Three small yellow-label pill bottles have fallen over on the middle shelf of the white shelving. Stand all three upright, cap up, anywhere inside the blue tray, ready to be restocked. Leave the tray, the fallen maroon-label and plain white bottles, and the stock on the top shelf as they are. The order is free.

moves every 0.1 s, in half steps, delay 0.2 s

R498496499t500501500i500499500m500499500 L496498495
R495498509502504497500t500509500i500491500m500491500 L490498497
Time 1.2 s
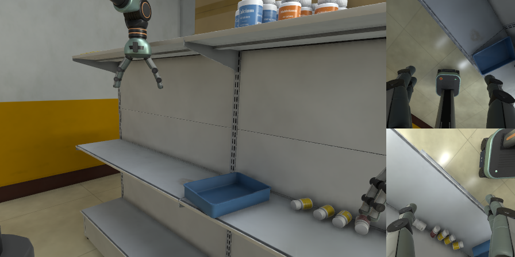C510 R599555354500600500400500502126t500425646i512574647m488574647e580434307 L453503469500600500600500498126t500575645i512426647m488426647e420421400

R493498524506508494500t500512500i500488500m500488500 L484498500500498500500
R484498549511518490500t500511500i500489500m500489500 L474498505502496501500
R478498575517528484500t500508499i500490499m500490499 L463500508502494501500
R473496594524536480500t500506500i500489500m500489500 L451502512499492502500
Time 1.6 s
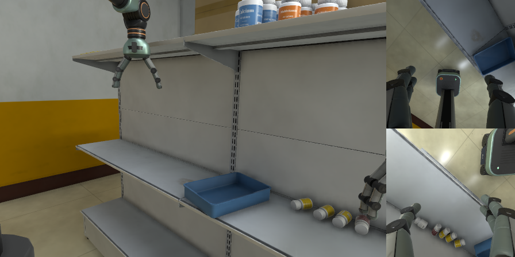C510 R597555359504600503400503509108t500436646i512562647m488562647e579437307 L451503470499600500600501499126t500575645i512426647m488426647e419420400

R471494609530540478500t500506500i500489500m500489500 L442502514499490502500
R472488612531542479500t500506500i500488500m500488500 L438504514501490503500
R472484614534546479500t500507500i500489500m500489500 L431500517501490503500
R476480609534546479500t500508500i500489500m500489500 L432500515501490503500
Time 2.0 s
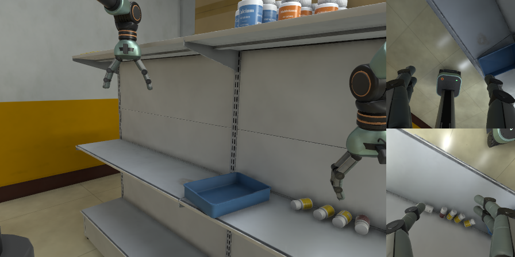C510 R592554381521596518408513537088t500444646i512549647m488549647e572452306 L440504473498600499600502506126t500575645i512426647m488426647e414421402

R475474611534546479500t500509500i500488500m500488500 L434502512501488503500
R477468608533546480500t500509500i500488500m500488500 L443500510501490503500
R477466608534548483500t500509500i500489500m500489500 L449500507501492503500
R476462609534548483500t500509500i500495500m500495500 L458500503501494503500
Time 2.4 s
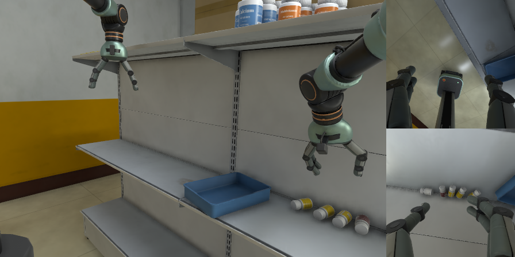C510 R589550402539587529425513564067t500453646i512537647m488537647e561467310 L429505477496600499599504513126t500575645i512426647m488426647e410422404

R474458608532548482500t500511500i500496500m500496500 L468498502
R473456603529548483500t500511500 L480498497500498500500
R473456598528546484500t500507498i500492498m500492498
R476460586524538487500t500503500i500499500m500499500
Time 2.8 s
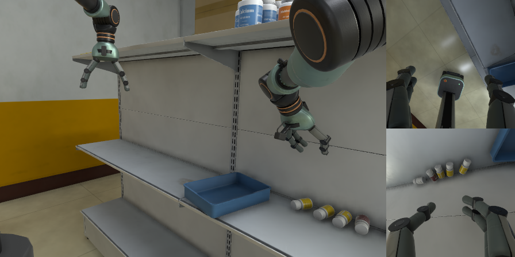C510 R584543425559575530452502588048t500464646i512529647m488529647e543481327 L421505478495600499599505516126t500575645i512426647m488426647e406422405

R483470562518526490500t500502500i500501500m500501500
R491482534511514493500
R495490511505506496500 L498496492
hold
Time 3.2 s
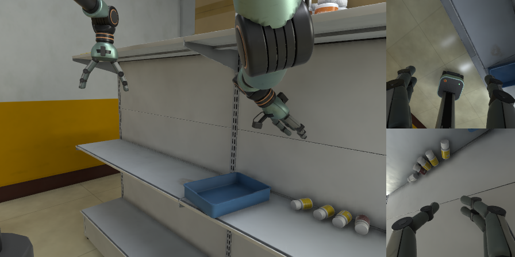C510 R580536442572565525476490597040t500470645i512527647m488527647e527484349 L421505479495600499598505517126t500575645i512426647m488426647e405421405

hold
hold
hold
hold
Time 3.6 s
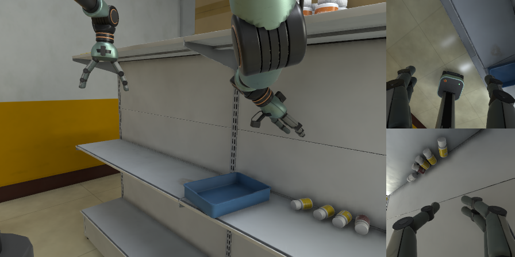C510 R580535442573564525476490597040t500471645i512528647m488528647e527484349 L421505478495600499598505517126t500575645i512426647m488426647e405421405

R498496496
hold
R499496495
hold
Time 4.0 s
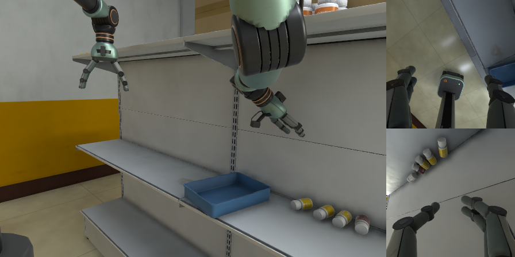C510 R580535442573564525476490597040t500471645i512528647m488528647e527484349 L421505479495600499598505517126t500575645i512426647m488426647e405422405

hold
hold
R498498499 L497500493
R498506499e499508506 L497506493e498516499
R498518499e500520504 L497516493e500526500
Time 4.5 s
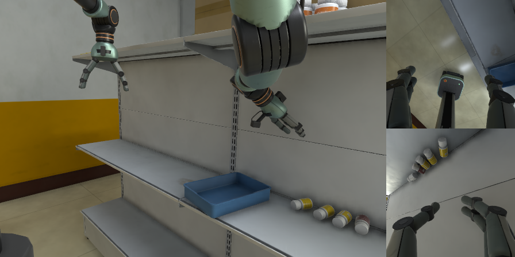C510 R580535442573564525476490597040t500471645i512528647m488528647e527484349 L421505479495600499598505517126t500575645i512426647m488426647e405422405

R498530496e498532503 L497528493e500536500
R499540497e497538505 L497540493e499554497
R498548499e496540507 L497550493e499576495
R498548499e496542507 L497550493e499574495
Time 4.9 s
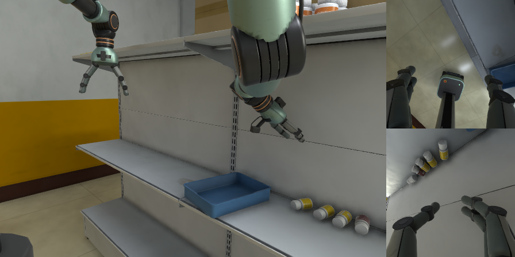C510 R580542442573564525476490597040t500471645i512528647m488528647e527490349 L421512478495600499598505517126t500575645i512426647m488426647e405428405

R497542498e498542503 L497542493e499556497
R498538499e500542504 L497536493e500544500
R499540497e500544504 L497538493e500546500
R499540497e500544504 L499540495e500546500
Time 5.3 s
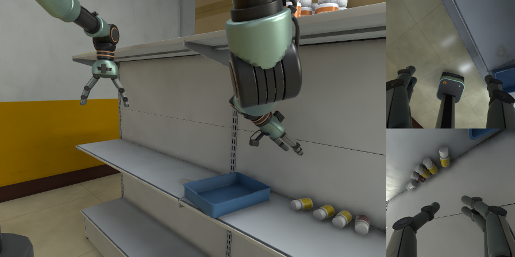C510 R580552442573564525476490597040t500471645i512528647m488528647e527499349 L421522478495600499598505517126t500575645i512426647m488426647e405441404

R499542497e498544503 L499542495e500548500
R498540499e500542504 L497540493e500548500
R498540499e500542504 L497540493e498548499
R498542499e497542505 L497542493e498552499
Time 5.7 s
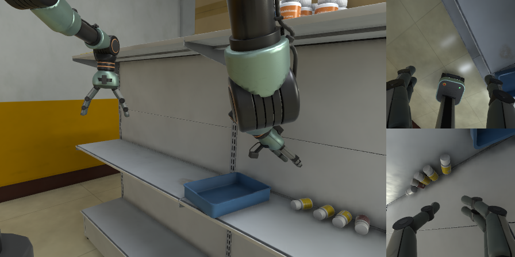C510 R580561442573564525476490597040t500471645i512528647m488528647e527508349 L421531479495600499598505517126t500575645i512426647m488426647e405450404

R498540499e498544503 L497542493e500548500
R497542498e498544503 L497542493e498550499
R499540497e498544503 L497540493e500546500
R499540497e500542504 L497540493e500546500
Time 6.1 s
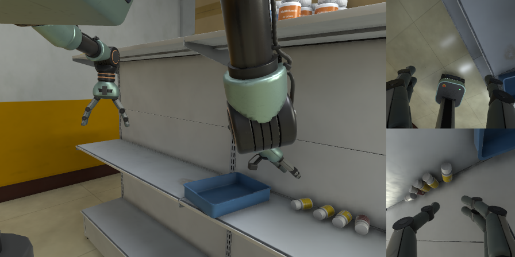C510 R580570442573564525476490597040t500471645i512528647m488528647e527517349 L421540479495600499598505517126t500575645i512426647m488426647e405460404

R499538497e501542503 L497538493e500540500
R498532499e501542503 L497530493e500526504
R498520499e502534501 L499518495e500512504
R499508497 L499508495
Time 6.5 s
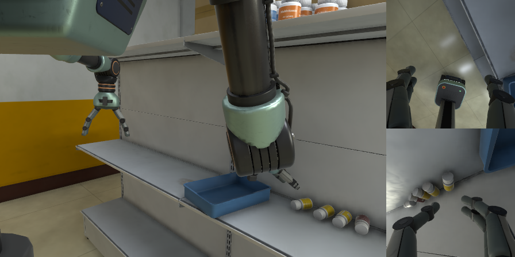C510 R580578442573564525476490597040t500471645i512528647m488528647e527524349 L421548478495600499598505517126t500575645i512426647m488426647e405466404

hold
hold
hold
L497498493
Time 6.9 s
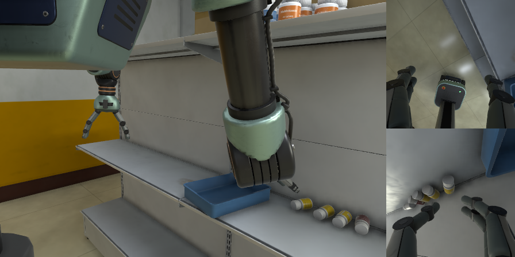C510 R580580442573564525476490597040t500471645i512528647m488528647e527529349 L421550479495600499598505517126t500575645i512426647m488426647e405467405

R498500499
R500512500
R504526500501500503500
R512542503500500507500
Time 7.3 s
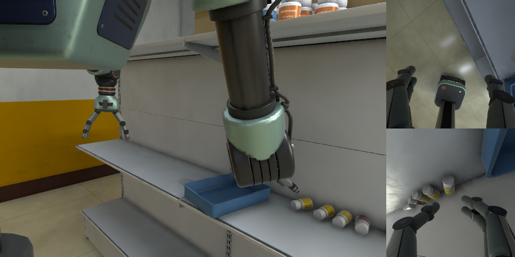C510 R580581442573564525476490597040t500471645i512528647m488528647e527528349 L421550478495600499598505517126t500575645i512426647m488426647e405466405

R517548506498500511500
R517548506498498511500
R516542505499498509500
R512532503
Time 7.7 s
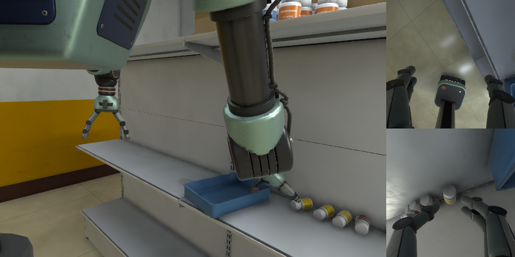C510 R583590443569568524477490597040t500471645i512528647m488528647e528527353 L421550478495600499598505517126t500575645i512426647m488426647e405466405

R510520503
R507512500
R506506501t500503500i500497500m500497500
R504504500t500505500i500495500m500495500
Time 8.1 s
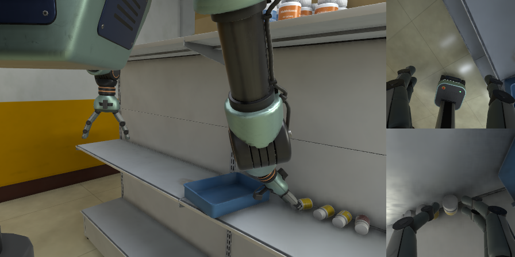C510 R586596444567570524476489597040t500471645i512528647m488528647e529525358 L421550478495600499598505517126t500575645i512426647m488426647e405466405

R504502500t500505500
R501500498t500505500i500495500m500495500
Rt500505500i500495500m500495500
Rt500505500i500495500m500495500
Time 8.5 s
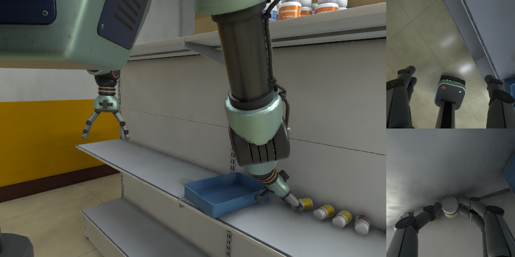C510 R587598444567570524477489597031t500475645i512524647m488524647e529524360 L421550478495600499598505517126t500575645i512426647m488426647e405466405

Rt500499500i500500499m500495500
Rt500503499i500497499m500498499
Rt500510497i500493498m500494498
Rt500517494i500488497m500491497
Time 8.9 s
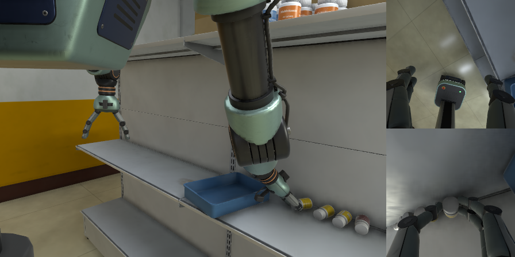C510 R587598444567570524476489597027t500477646i512522646m488520647e529524360 L421550478495600499598505517126t500575645i512426647m488426647e405466405

Rt500517493i500488496m500489496
Rt500516494i500486496m500488496
R497486498501502503500m500487496
R491474499502504504500
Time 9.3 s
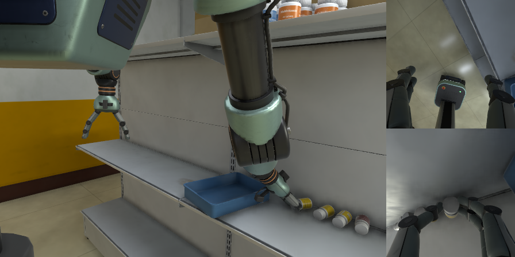C510 R587598444567570524476489597024t500480645i512521647m488520646e529524360 L421550478495600499598505517126t500575645i512426647m488426647e405466405

R484458500511510513500
R473448502519516526500
R458446507528518536500
R443454512533520539500
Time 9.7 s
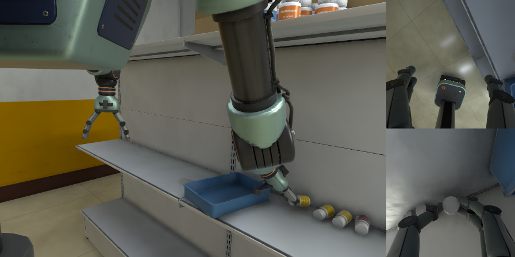C510 R583591445561575525485480597023t500480645i512521647m488519646e531525355 L421550478495600499598505517126t500575645i512426647m488426647e405466405

R428452515539520536500
R413446515544522532500
R412446510541522532500
R415446509537520539500
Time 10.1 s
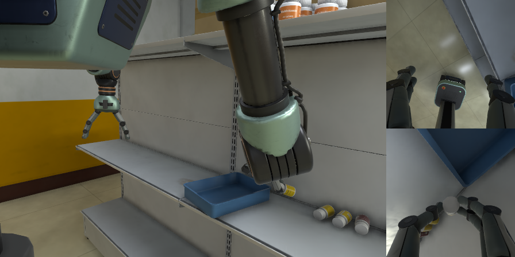C510 R569581448546580539506454588023t500480645i512521647m488519646e532528346 L421550478495600499598505517126t500575645i512426647m488426647e405466405

R428456510526516546500
R441466513517510553500
R449478511508502556500
R448484508502498558500
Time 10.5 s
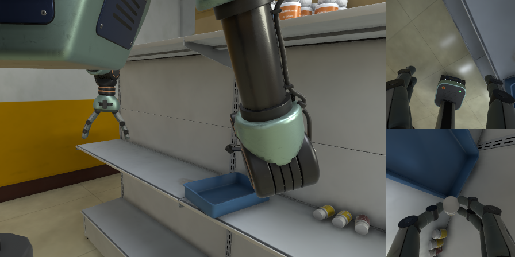C510 R553573451525583550533444576023t500480645i512521647m488519646e534528342 L421550478495600499598505517126t500575645i512426647m488426647e405467405

R449494504497498559500
R451502500495498558500
R455510496494500560500
R458518493492502559500
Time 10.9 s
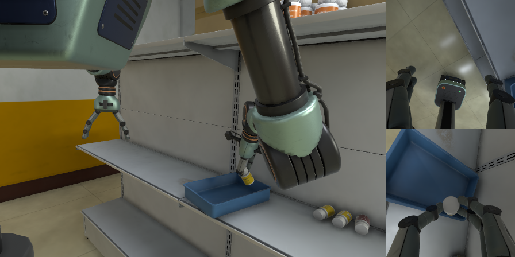C510 R542571452490586550553462576023t500480645i512521647m488519646e541525343 L421550478495600499598505517126t500575645i512426647m488426647e405467405

R464526494493506554500
R468532495494508552500
R478538494496508542500
R489538495497506524500
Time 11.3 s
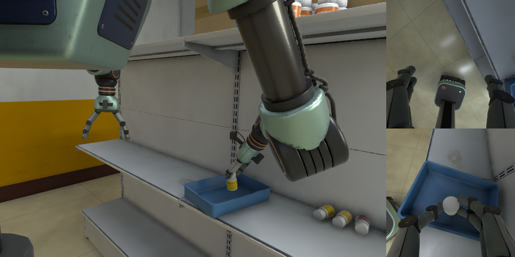C510 R534576451461580547564487575023t500480645i512521647m488519646e543523345 L421550478495600499598505517126t500575645i512426647m488426647e405466405

R492526498498504511500
hold
hold
R499498497
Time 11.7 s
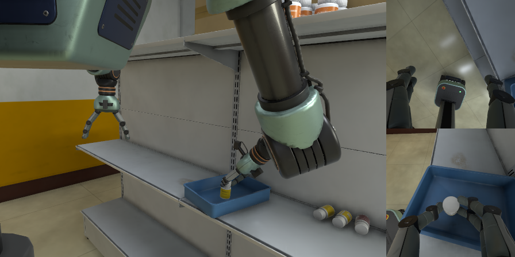C510 R531583451450573547568500573023t500480645i512521647m488519646e542523347 L421550478495600499598505517126t500575645i512426647m488426647e405466405

hold
R499498497
hold
R499500497
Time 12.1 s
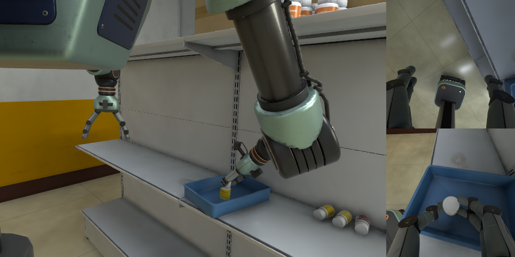C510 R531583451451573547568500573023t500480645i512521647m488519646e542523347 L421550478495600499598505517126t500575645i512426647m488426647e405466405

R498504499499500497500
R498508499499500495500
R497510498498500492500
R497512498496500491500
R497512498496500491500
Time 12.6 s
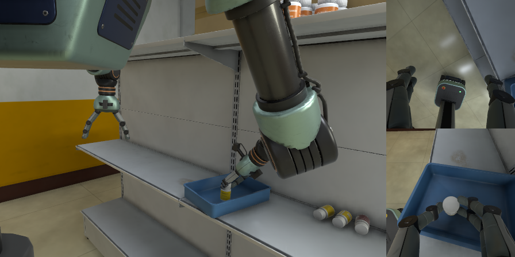C510 R532585451453575546568498573023t500480645i512521647m488519646e541523348 L421550478495600499598505517126t500575645i512426647m488426647e405467405

R498510499497500493500t500508498i500493498m500494498
R498504499t500501500i500499500m500499500
Rt500499500i500502500m500502500
Rt500498500i500503500m500503500
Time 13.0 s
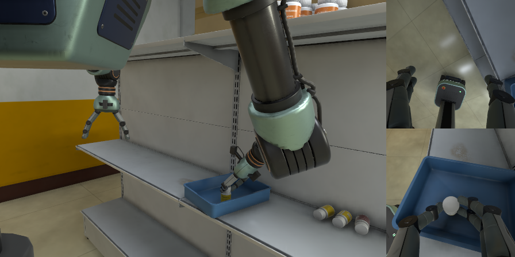C510 R531587451456578544568497573024t500479645i512521647m488519646e539524349 L421550478495600499598505517126t500575645i512426647m488426647e405466405

R498500499t500496500i500504500m500504500
Rt500493500i500506500m500507500
hold
Ri500503500
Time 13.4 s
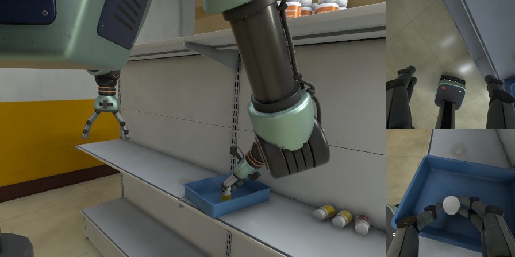C510 R531588451456579544568497573031t500476645i512525647m488523647e539524349 L421550478495600499598505517126t500575645i512426647m488426647e405467405

hold
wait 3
R506488494
R511476490501500498500
R522466483502496492500
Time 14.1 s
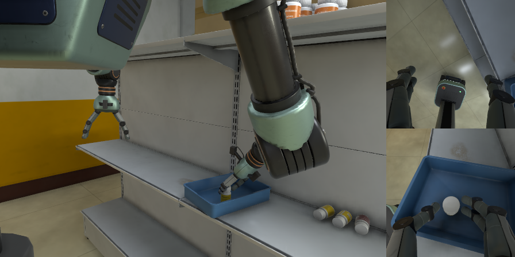C510 R531588451456578544568497573040t500471645i512528647m488528647e539524349 L421550478495600499598505517126t500575645i512426647m488426647e405466405

R531464477505492484500
R549462469509486470500
R561466462512482458500
R564474460510478452500
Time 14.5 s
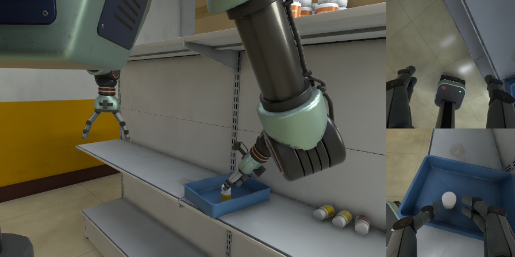C510 R536582448460580544566492575040t500471645i512528647m488528647e544523345 L421550478495600499598505517126t500575645i512426647m488426647e405466405

R570482458510476450500
R574488456507476450500
R580492453503476448500
R587494450502478447500
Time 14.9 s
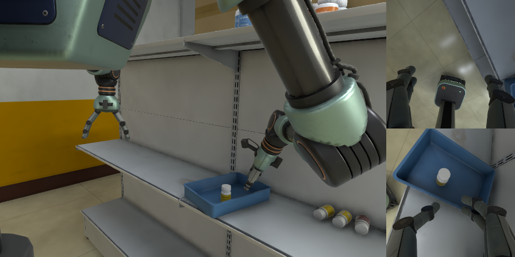C510 R552577439483587547544464582040t500471645i512528647m488528647e555518332 L421550478495600499598505517126t500575645i512426647m488426647e405467405

R589500446502478447500
R590504445500478446500
R587506445502478447500
R584506451501476449500
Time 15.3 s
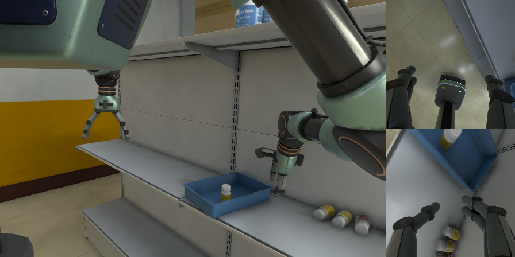C510 R571577429509588547514452587040t500471645i512528647m488528647e563511321 L421550478495600499598505517126t500575645i512426647m488426647e405467405

R580508453501474449500
R575508457500472451500
R567510459499470452500
R561512465498470454500
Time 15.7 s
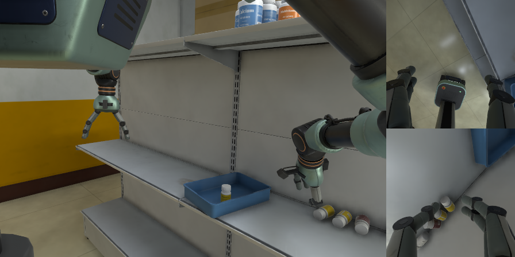C510 R589579419531580551479453586040t500471645i512528647m488528647e569504313 L421550478495600499598505517126t500575645i512426647m488426647e405467405

R554518470497472458500
R541522483497480470500
R527524493498488480500
R513514501499494490500
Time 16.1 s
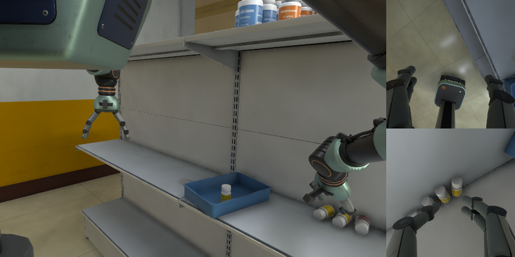C510 R603582413543569558449465579040t500471645i512528647m488528647e568504310 L421550478495600499598505517126t500575645i512426647m488426647e405467405

hold
hold
hold
hold
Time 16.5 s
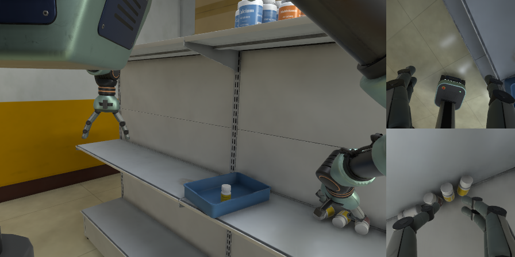C510 R605585413544567559444469577040t500471645i512528647m488528647e566506310 L421550478495600499598505517126t500575645i512426647m488426647e405467405

hold
R497496498
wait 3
R500506500501500498500
R503518502502498497500
R506528506506496494500
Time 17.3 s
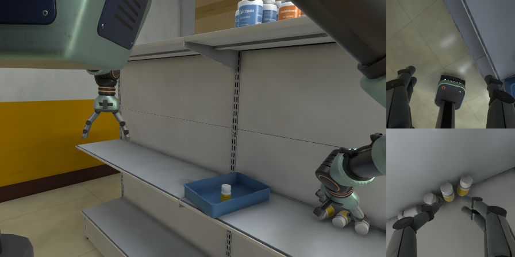C510 R605585413545567559444469577040t500471645i512528647m488528647e566507310 L421550478495600499598505517126t500575645i512426647m488426647e405467405

R506532509507494493500
R507532511507496493500
R508528510504496493500
R506520509
